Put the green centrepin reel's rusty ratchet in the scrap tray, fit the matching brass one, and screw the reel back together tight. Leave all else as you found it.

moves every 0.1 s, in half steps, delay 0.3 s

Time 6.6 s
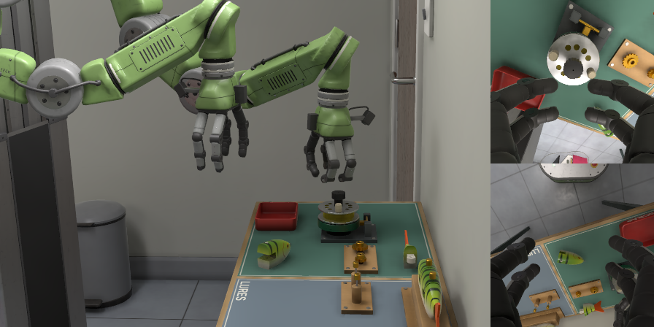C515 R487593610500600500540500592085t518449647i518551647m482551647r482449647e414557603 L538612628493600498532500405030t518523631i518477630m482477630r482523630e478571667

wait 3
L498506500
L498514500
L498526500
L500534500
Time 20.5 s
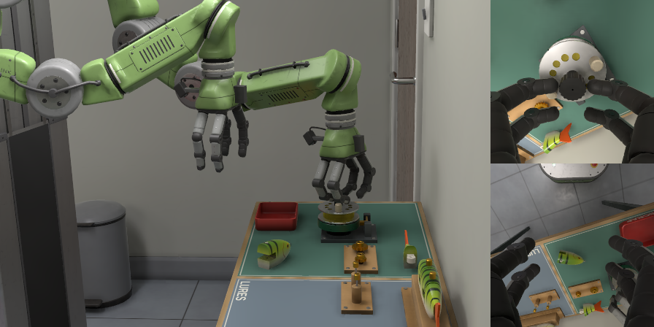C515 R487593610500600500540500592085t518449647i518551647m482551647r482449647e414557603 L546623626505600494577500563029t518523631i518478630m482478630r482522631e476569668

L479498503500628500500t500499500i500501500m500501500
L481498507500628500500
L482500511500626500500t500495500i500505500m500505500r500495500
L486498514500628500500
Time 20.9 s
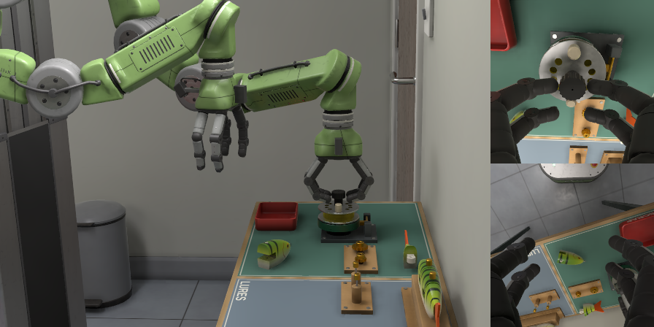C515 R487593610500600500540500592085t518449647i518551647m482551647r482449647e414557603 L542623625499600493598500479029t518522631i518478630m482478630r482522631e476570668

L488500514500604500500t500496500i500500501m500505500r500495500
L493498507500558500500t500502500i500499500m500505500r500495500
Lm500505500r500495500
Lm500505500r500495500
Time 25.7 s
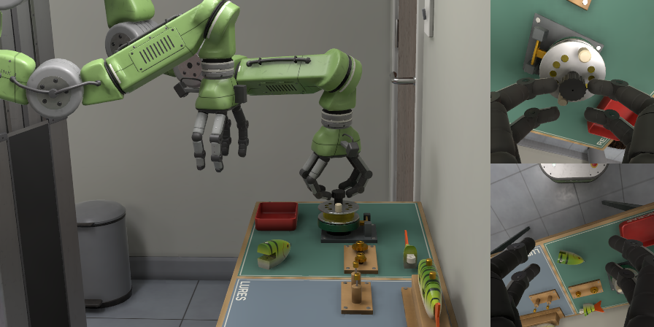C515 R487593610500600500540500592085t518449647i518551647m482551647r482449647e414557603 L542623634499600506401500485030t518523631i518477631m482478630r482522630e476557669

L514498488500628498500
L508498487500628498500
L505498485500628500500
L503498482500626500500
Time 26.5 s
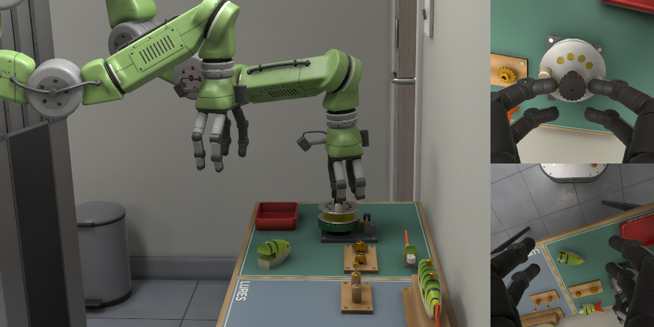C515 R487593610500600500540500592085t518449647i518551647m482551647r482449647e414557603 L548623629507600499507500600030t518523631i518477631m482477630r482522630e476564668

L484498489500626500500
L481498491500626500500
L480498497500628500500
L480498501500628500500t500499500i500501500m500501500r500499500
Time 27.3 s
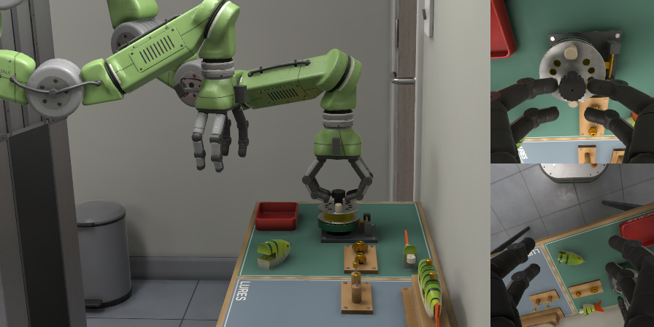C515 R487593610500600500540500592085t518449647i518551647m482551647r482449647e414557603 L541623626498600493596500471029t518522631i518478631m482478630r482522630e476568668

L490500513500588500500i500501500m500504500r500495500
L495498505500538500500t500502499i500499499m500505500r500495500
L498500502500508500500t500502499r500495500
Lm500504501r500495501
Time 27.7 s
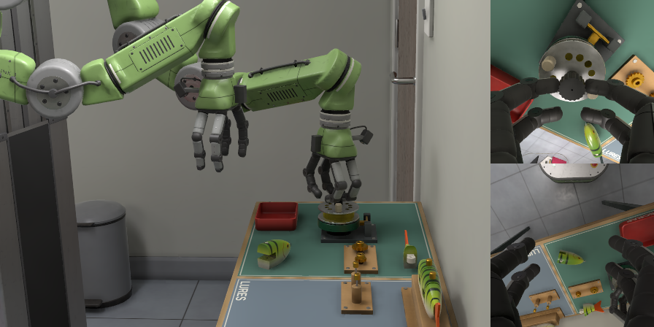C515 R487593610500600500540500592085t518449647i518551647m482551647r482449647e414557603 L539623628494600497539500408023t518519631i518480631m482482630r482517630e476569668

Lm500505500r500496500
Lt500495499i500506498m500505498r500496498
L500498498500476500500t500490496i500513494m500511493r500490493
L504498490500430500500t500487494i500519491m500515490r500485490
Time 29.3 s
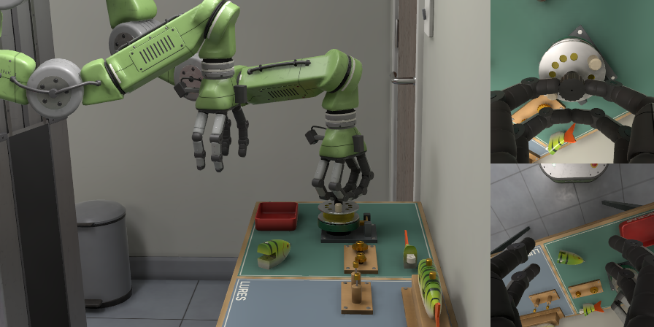C515 R487593610500600500540500592085t518449647i518551647m482551647r482449647e414557603 L547623627506600496557500582020t518517630i518481630m482494627r482506627e476564668

L495496517500372500500e500490500
L491496517500372500500
L488498514500372500500
L486498512500372500500
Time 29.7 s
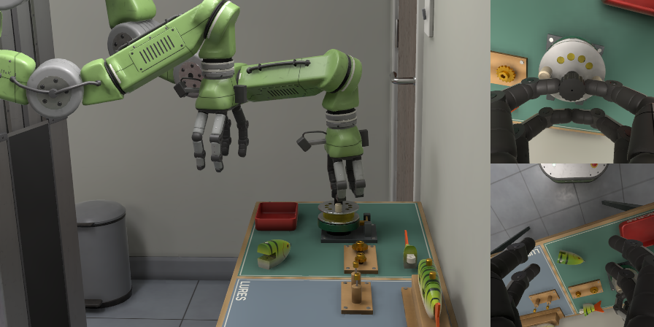C515 R487593610500600500540500592085t518449647i518551647m482551647r482449647e414557603 L547623631507600501483500598020t518517630i518481630m482494627r482506627e476563668

L482496509500372500500
L481496505500372500500
L480496501500372500500
L480496497500372500500
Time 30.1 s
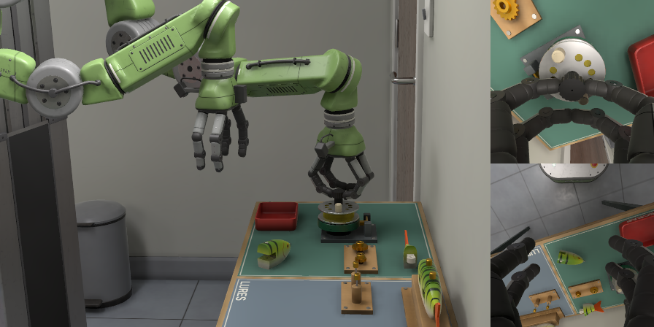C515 R487593610500600500540500592085t518449647i518551647m482551647r482449647e414557603 L545623634503600506412500548020t518517630i518481630m482494627r482506627e476559668

L481496493500372500500
L484496489500372500500
L486496488500372500500t500493497i500511496m500506497r500493497e502492498
L488496484500372500500t500499500i500501500m500501500r500499500e502502500
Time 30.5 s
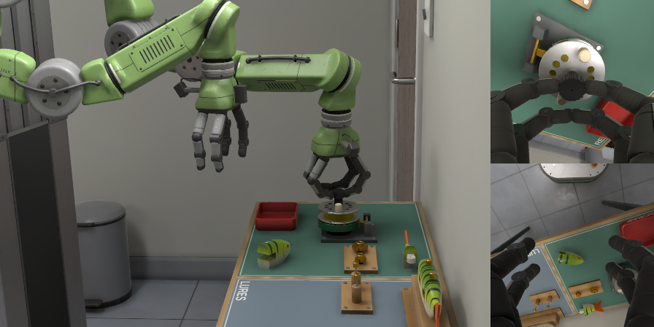C515 R487593610500600500540500592085t518449647i518551647m482551647r482449647e414557603 L540622634497600506413500451020t518517630i518481630m482494627r482506627e476553668

L492498487500394500500t500501500i500499500m500499500r500501500e500500500
L495498493500442500500t500501499i500499499m500498499r500502499e502494500
Lt500502499i500499499m500498500r500502500
L498498502500498500500t500502499i500498499m500497500r500503500
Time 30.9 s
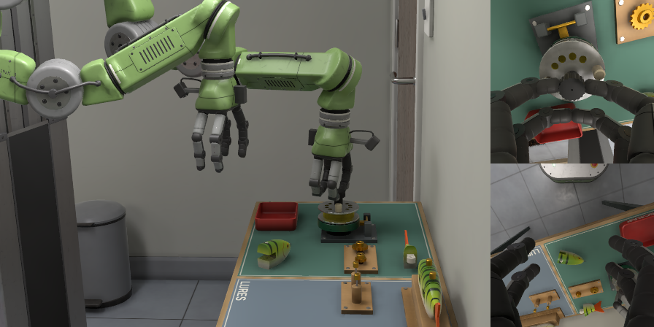C515 R487593610500600500540500592085t518449647i518551647m482551647r482449647e414557603 L538622631493600502472500404022t518518631i518480631m482493628r482506628e476552668

L498498500t500506501i500493500m500489502r500512502
Lt500505500i500495500m500488502r500513502
Lt500501500i500498500m500490502
L498500502500510500500i500502500m500494501r500505501
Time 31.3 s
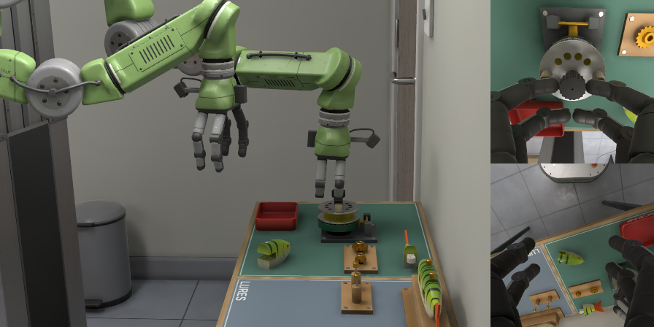C515 R487593610500600500540500592085t518449647i518551647m482551647r482449647e414557603 L538622630493600501487500401027t518521631i518478630m482490628r482509628e476551668

L501500508500550500500i500503500m500497501r500503501
L504498515500592498500i500503500
L508498515500614498500t501499500
L508498513500618500500
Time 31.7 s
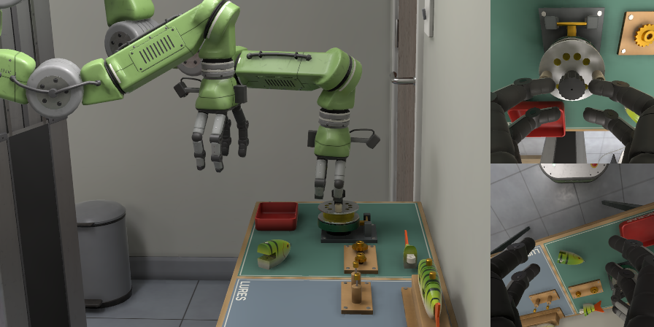C515 R487593610500600500540500592085t518449647i518551647m482551647r482449647e414557603 L538622630493600501481500402032t518524631i518475630m482479630r482521630e476551668

L512498512500618500500
L515498508500618500500
L515500505500620500500
L516498501500618500500e502524498
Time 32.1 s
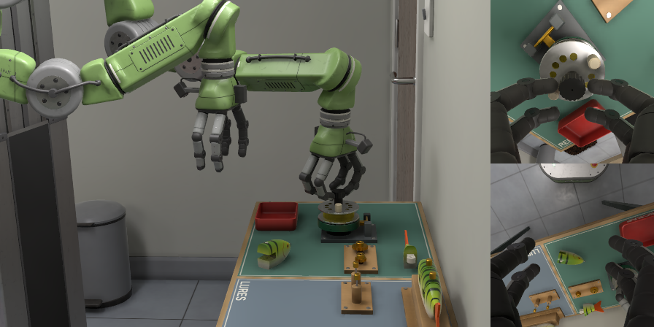C515 R487593610500600500540500592085t518449647i518551647m482551647r482449647e414557603 L541622634497600506412500452029t519523631i518477630m482478630r482522630e476555668

L514498498500618500500
L515498494500618498500
L514498490500618498500
L510500487500618500500
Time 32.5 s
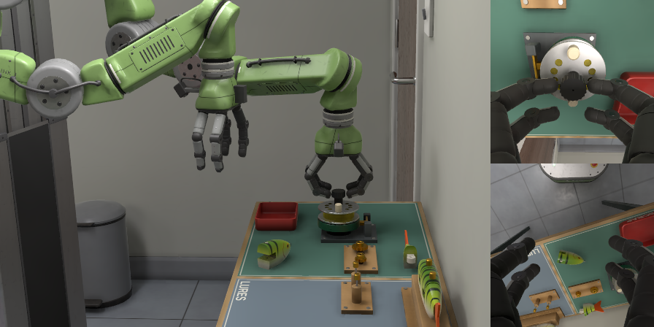C515 R487593610500600500540500592085t518449647i518551647m482551647r482449647e414557603 L544622634502600506406500533029t519523631i518478630m482478630r482522630e476560668

L507498485500618500500
L505498485500618500500
L501498482500618498500
L497498481500618500500
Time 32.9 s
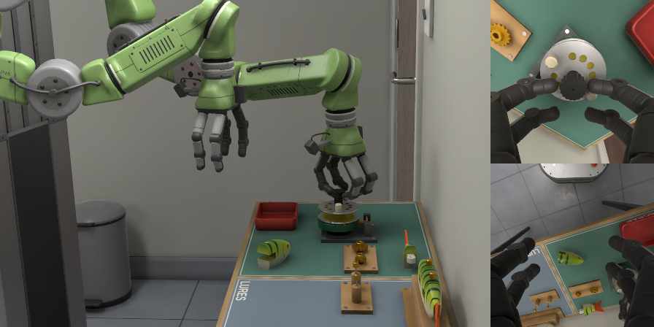C515 R487593610500600500540500592085t518449647i518551647m482551647r482449647e414557603 L547622632506600502461500592029t519523631i518478630m482478630r482522630e476563668

L493498483500618500500
L490498486500618500500i500501500m500501500r500499500
L486500488500618500500t500499500
L484498489500618500500t500497500i500503500m500503500r500497500
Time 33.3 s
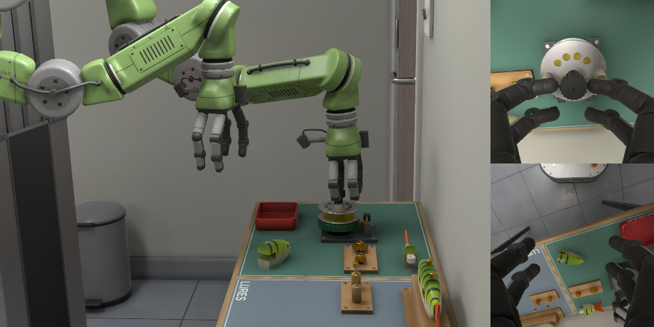C515 R487593610500600500540500592085t518449647i518551647m482551647r482449647e414557603 L547622628507600498533500595029t519523631i518478630m482478630r482522630e476564668

L483498491500618498500t500495500i500505500m500505500r500495500
L483500495500608500500r500495500
L488498498500568500500t500501500i500499500m500505500r500495500
L494498501500526500500i500499500m500505500r500495500
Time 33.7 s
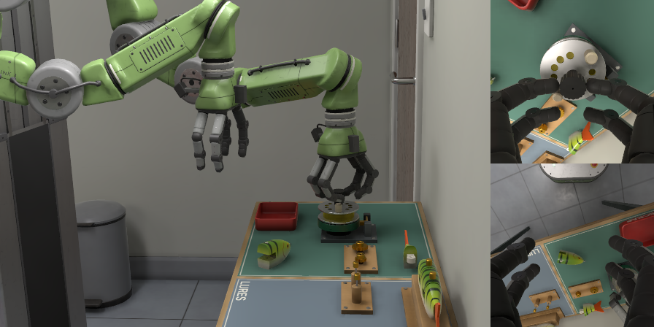C515 R487593610500600500540500592085t518449647i518551647m482551647r482449647e414557603 L545622625503600494592500540026t519521631i518479630m482480630r482521630e476566668

Lm500505500r500495500
L498500502500500500500m500505500r500495500
Lt500496498i500505498m500503498r500497498
Lt500491496i500512494m500509494r500491494
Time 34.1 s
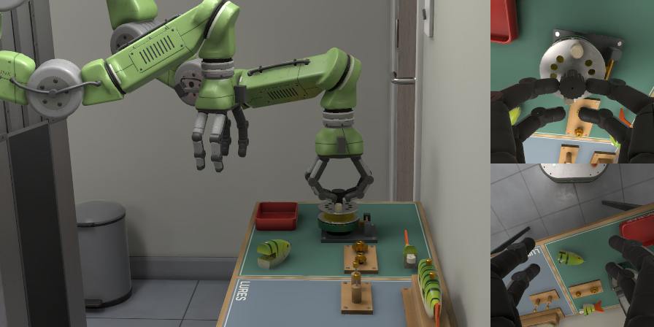C515 R487593610500600500540500592085t518449647i518551647m482551647r482449647e414557603 L543622625500600493600500500026t519521631i518479631m482487630r482514630e476567668

L500498500500490500500t500487494i500518491m500514491r500486491
L506498501500450500500t500489495i500516492m500511494r500489494
L512496504500408500500i500515494m500507497r500493497
L513496508500386500500t499491496i500514494
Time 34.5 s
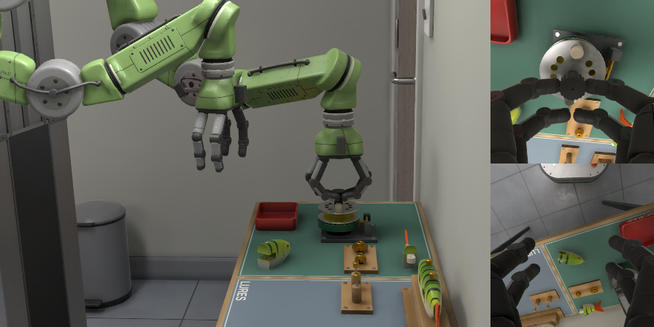C515 R487593610500600500540500592085t518449647i518551647m482551647r482449647e414557603 L543622625500600493600500502021t519518630i518481630m482494626r482507626e476567668

L513498510500382500500m500506497r500494497
L510498514500380500500
L508498515500380500500i500513494
L503498517500382498500
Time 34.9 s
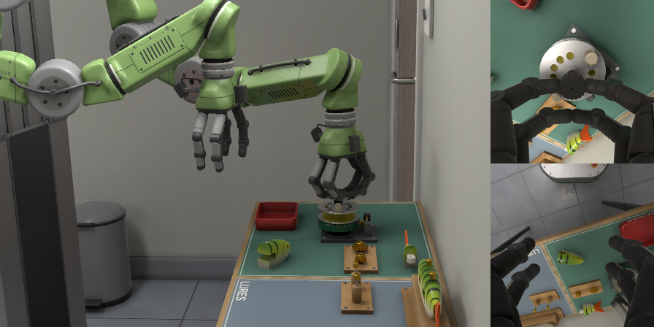C515 R487593610500600500540500592085t518449647i518551647m482551647r482449647e414557603 L546622626504600495574500567020t518518631i518481630m482494627r482506627e476565668

L499498516500382498500
L497498516500382500500m500505497r500495497
L493498517498382500500
L490498515500382500500
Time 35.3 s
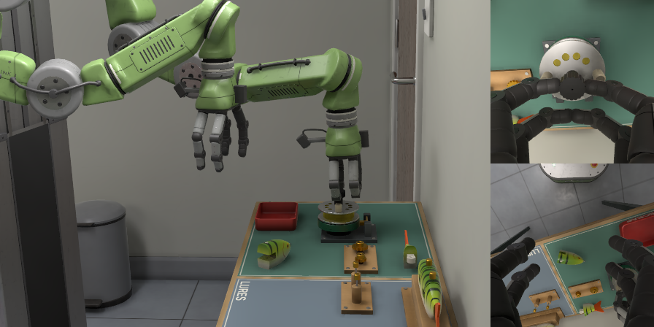C515 R487593610500600500540500592085t518449647i518551647m482551647r482449647e414557603 L547622629507600499510500599020t518518631i518481630m482494627r482506627e476563668

L486498512500382500500
L484498510500382500500
L483498507500382500500
L481498503500382500500
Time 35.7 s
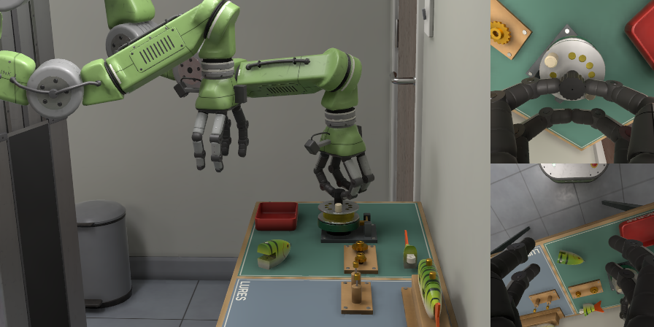C515 R487593610500600500540500592085t518449647i518551647m482551647r482449647e414557603 L546622633505600505426500567020t518518631i518481631m482494627r482506627e476559668

L480498501500380500500
L480498497500380500500
L483498493500382500500
L484498489500382500500
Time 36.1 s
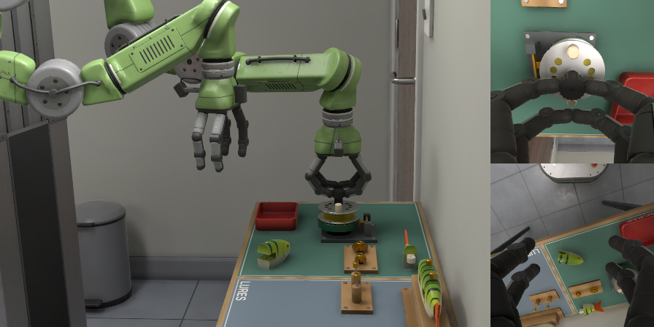C515 R487593610500600500540500592085t518449647i518551647m482551647r482449647e415557603 L543622634500600507400500501020t518518631i518481631m482494627r482506627e476556668

L486498488500382500500
L488498486500382500500
L492498487500392500500
L495496491500432500500i499513494
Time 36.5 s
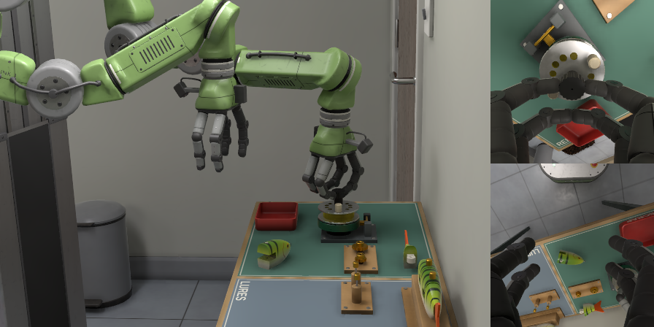C515 R487593610500600500540500592085t518449647i518551647m482551647r482449647e415557603 L539622633495600505432500427020t518518631i518481631m482494627r482506627e476551668

L496494497
L498492500i499513494
L498492500i499513494
L498490500i499513494
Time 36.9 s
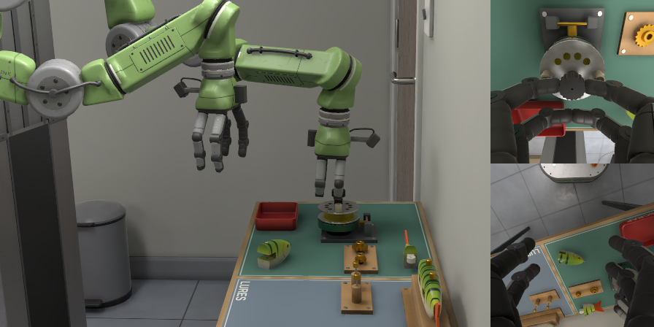C515 R487593610500600500540500592085t518449647i518551647m482551647r482449647e414557603 L538622630493600501487500401020t518518631i518481631m482494627r482506627e476546668

L498490500i499513494
Li499513494e495532503
Li498513494e495534503
Li498513494e495530503
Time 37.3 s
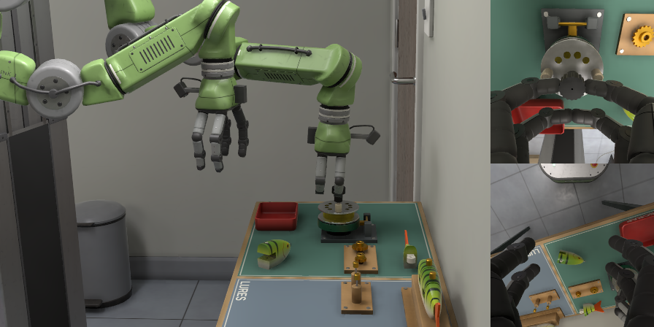C515 R487593610500600500540500592085t518449647i518551647m482551647r482449647e414557603 L538620630493600501487500401020t518518631i518481631m482494627r482506627e476546668

L498498502i498513494
L498494502i498513494
L498484502i498513494e498500502
L498468502i498513494e498504502
L498450502i498513494
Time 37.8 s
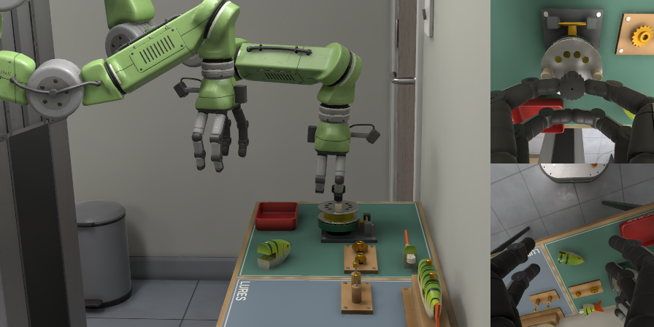C515 R487593610500600500540500592085t518449647i518551647m482551647r482449647e414557603 L538620630493600501487500401020t518518631i518481631m482494627r482506627e476547668

L503444507500508500500i498513494
L515462521500530500500i498513494
L526494539500556500500i498513494
L538522553500580500500i498513494
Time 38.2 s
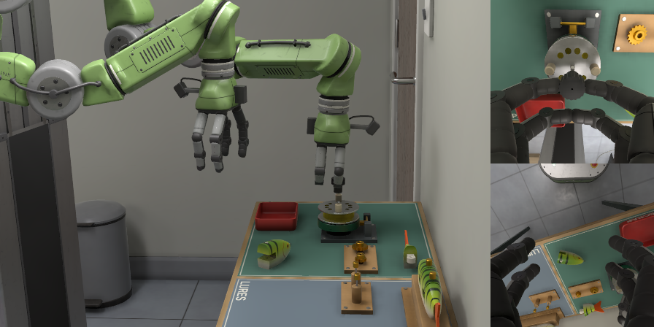C515 R487593610500600500540500592085t518449647i518551647m482551647r482449647e415557603 L538614631493600501487500401020t518518631i518481631m482494627r482506627e475547669

R504500503500498500500 L547536560500592500500i498512494
R519506509500494500500 L553542563500598500500i498512494
R540516517500488500500 L555542562500600498500i498513494
R571530526500478500500 L555542560500600498500i497513494
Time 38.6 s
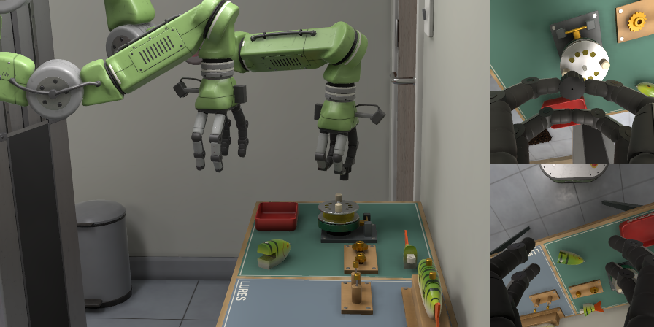C515 R487593610500600500540500592085t518449647i518551647m482551647r482449647e415557603 L545612639494600503446500416020t518518631i518481631m482494627r482506627e480548671

R596538534500470500500 L558544556500600498500i497513494
R611544540500466498500e596488522 L558544554500602498500i497513494
R615544541500464498500 L557544550500600498500i497513494
R613544541501464496500 L553542545500596498500i497512494
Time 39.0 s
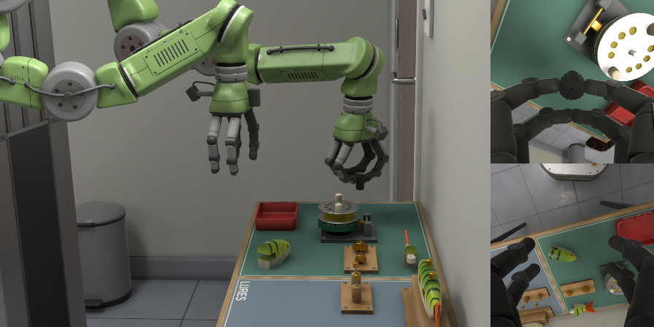C515 R497598614499600500530500596085t518449647i518551647m482551647r482449647e428561605 L556621651497600506405499470020t518518631i518481631m482494627r482506627e486555674

R613542541501464496500 L546540540500584498500i497512494
R611544540501464496500 L530540525500558498500i497513494
R605540537501466494500 L512538512500530498500t500494497i498509496m500504498r500496498
R580530529501474494500 L502528502498512498500t500498499i499503499m500501499r500499499
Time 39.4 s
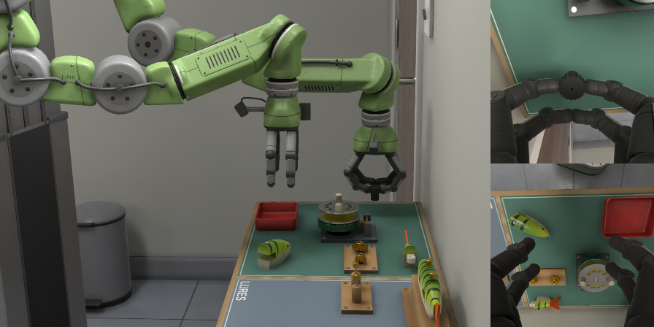C515 R518606621498600500508500600085t518449647i518551647m482551647r482449647e444557609 L567630660501600507405499530021t518518631i518481631m482494627r482506627e492557676

R554518519501482494500 L498514500t500501500i500499500m500499500r500501500
R523508508 Lt500501500i500499500m500498500
Lt500502500i500499500m500498500r500502500
Lt500502500i500498500m500497500r500503500e505512497
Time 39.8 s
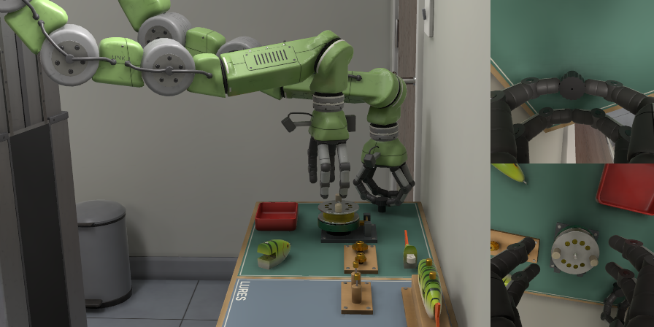C515 R539614629498600500486500599085t518449647i518551647m482551647r482449647e464550614 L572638664503600506417500555021t518518631i518481631m482494627r482507627e495559677

Lt500506500i500494499m500491501r500509501
Lt500504500m500488502r500512502
R498500500 L498498500t500501500i500498500
Lt500498500i500502500m500494502r500506502
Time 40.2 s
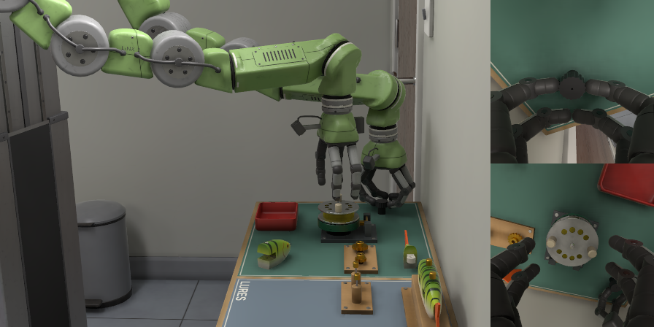C515 R542616630500600500482500598085t518449647i518551647m482551647r482449647e466548615 L572638664504600505417500556027t518521631i518478631m482491627r482509628e495560677

Li500504500m500497501r500503501
Lm500498501r500502501
hold
R494496497
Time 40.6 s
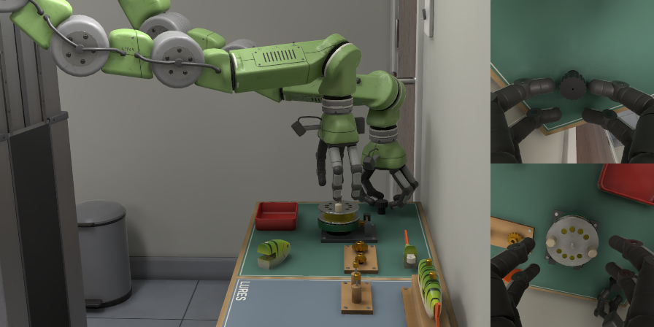C515 R543616630500600500482500598085t518449647i518551647m482551647r482449647e466548615 L572639664504600505417501555031t518523631i518476630m482480630r482520630e495560677

L496496497
hold
hold
hold
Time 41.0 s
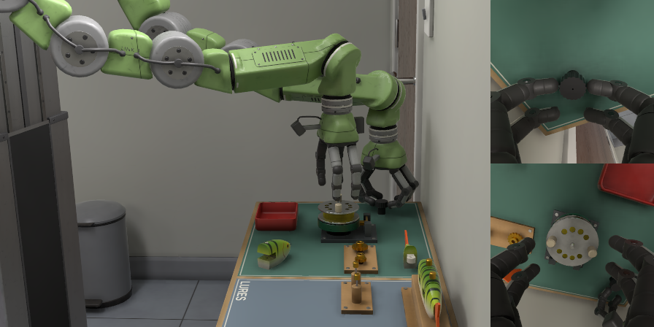C515 R543616630500600500482500598085t518449647i518551647m482551647r482449647e466548615 L572638664504600505417501555028t518522631i518478630m482479630r482522630e495560677

R496506497e508482499 Le509482497
R496516497e506484499
R496530497500498500500e510494500 Le506488499
R496540499
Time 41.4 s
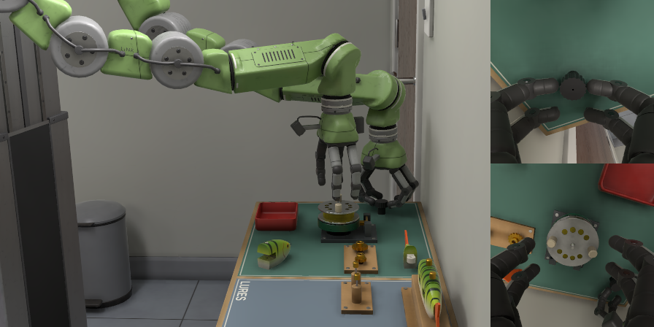C515 R542616630500600500482500598085t518449647i518551647m482551647r482449647e466548615 L572638663504600505417501555028t518522631i518478630m482479630r482522630e495560677

R498540500
R496536499t500505500i500498500m500498500r500502500
R496526499t500511500i500492500m500492500r500508500
R496514499t500513500i500489500m500489500r500511500
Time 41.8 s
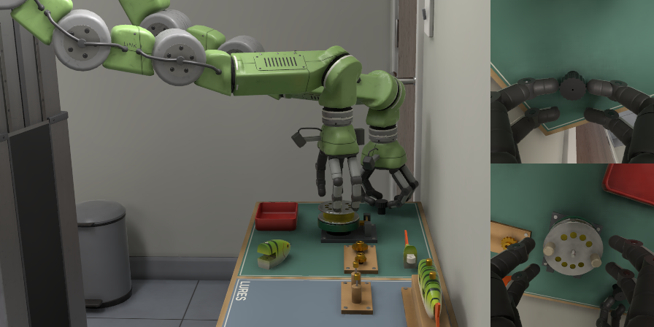C515 R543624630500600500482500598085t518449647i518551647m482551647r482449647e468547615 L572638663504600505417501555028t518522631i518478630m482479630r482522630e495558677

Rt500508500i500489500m500489500r500511500
Rt500499500i500488500m500488500r500512500
Rt500501500i500498500m500497500r500502500
Rt500509499i500493499m500492499r500508499
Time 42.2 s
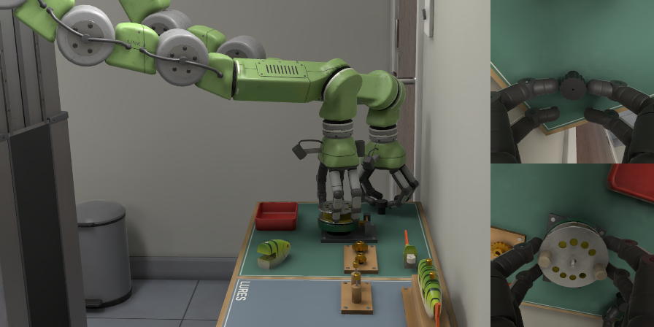C515 R543628630500600500482500598066t518460647i518542647m482543647r482458647e468547615 L572638663504600505417501555028t518522631i518478630m482479630r482522630e495558677

Rt500516497i500486497m500486497r500515497
Rt500516497i500482496m500481496r500519496
Rt500513497
Ri500482497m500480496
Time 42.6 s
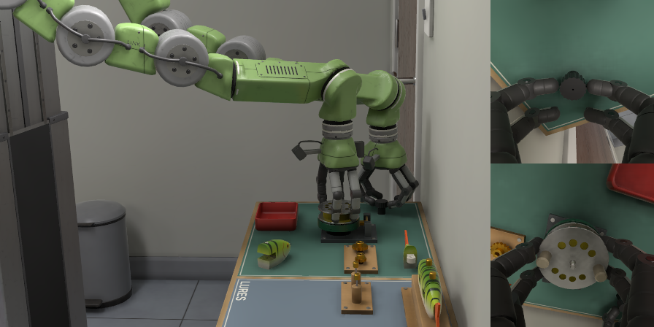C515 R543628630500600500482500598060t519461647i518538647m482539647r482463647e468547615 L572638663504600505417501555028t518522631i518478630m482479630r482522630e495558677

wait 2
R496486499
R496470499
R496448499 L496498499502500500500
R493436495
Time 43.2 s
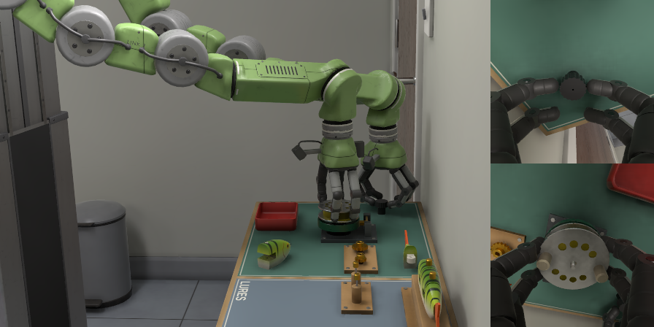C515 R543628630500600500482500598058t519464646i518538647m482539647r482463647e468547615 L572638663504600505417501555028t518522631i518478630m482479630r482522630e495558677

R484438475
R472452451 L496494499
R457472418e460536457 L496480499
R446490396e453548450 L493464495500504498500t501497499i500502500m500502500r500497500
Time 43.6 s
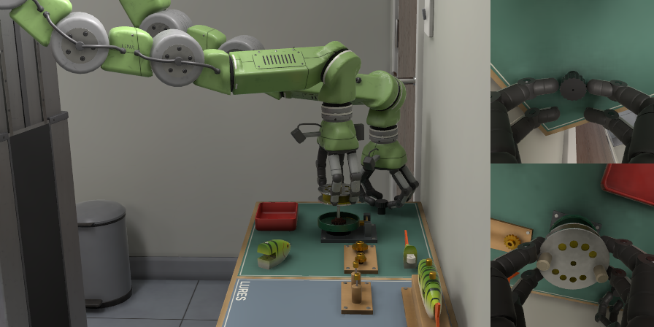C515 R542616628501600500481500598058t519464646i518538647m482539647r482463646e465547614 L572638663504600506417500555028t518522631i518478630m482479630r482522630e496558677

R438498383 L480450474503524496500t501498499r500498499e475510492
R436498382 L462446449505546495500t500496498i500505498m500506498r500495498
R436498382500500502500 L442450420510574491500t500500501i500500501m500500501r500500501
R438498383 L427460399510594487500t500498500i500504499m500504499r500496499
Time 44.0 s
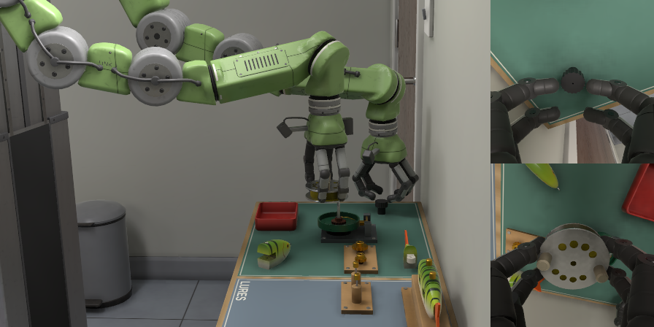C515 R532613609501600500482500598058t519464646i518538647m482539647r482463646e454556604 L571632662505600506420501560025t519520630i518479630m482480630r482520630e493558677

R440500385 L417468387508604485500t500500501i500501501m500500501r500500501
R443500391 L418472392507600485500t500499499i500503499m500503499r500497499
R455498416 L433476412504580488500t500499500i500500501m500499501r500501501
R469498442 L453484438501556492500i500499501
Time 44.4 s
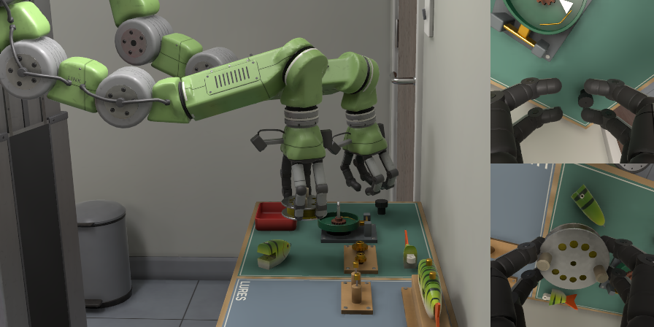C515 R521613589501600500481500598058t519464646i518538647m482539647r482463646e446561597 L560625646516599506460501592021t519519630i518482630m482483630r482518630e481563673

R486498471 L477492468499530496500t500500501
L491498490498512500500
R500498502
hold
